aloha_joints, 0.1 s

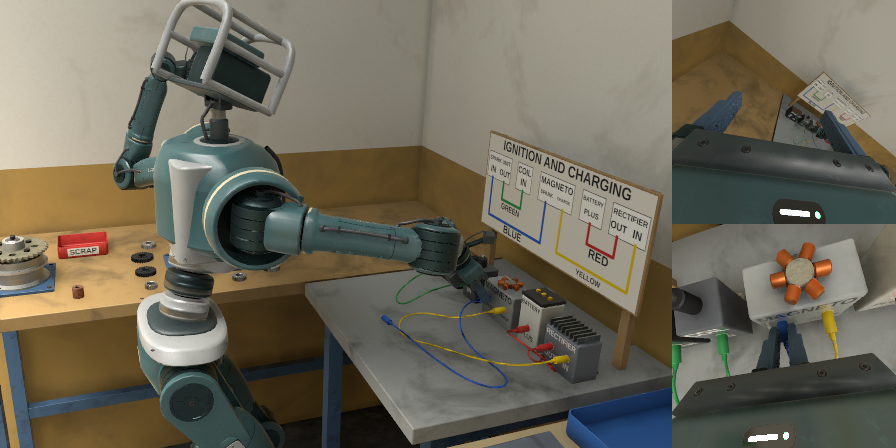R joints 84 27 -102 88 -131 62 76, 610 -107 54, 60 0 -80, 0 -100 0, 12. L joints 124 129 -38 132 123 -87 -143, 171 415 463, 96 -5 -29, 7 -91 41, 110. Torso joints 406. Base. Camera -213 -1315 732, 33 88 -34, 94 -34 3
[2.156, 2.258, -0.663, 2.298, 2.152, -1.518, -2.490, 1.00, 1.473, 0.473, -1.783, 1.533, -2.290, 1.075, 1.324, 0.11, 0.406, 0.000, 0.000, 0.000]

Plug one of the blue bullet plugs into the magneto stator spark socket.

[2.153, 2.255, -0.672, 2.300, 2.145, -1.512, -2.489, 1.00, 1.469, 0.458, -1.780, 1.492, -2.300, 1.052, 1.313, 0.00, 0.405, 0.000, 0.000, 0.000]
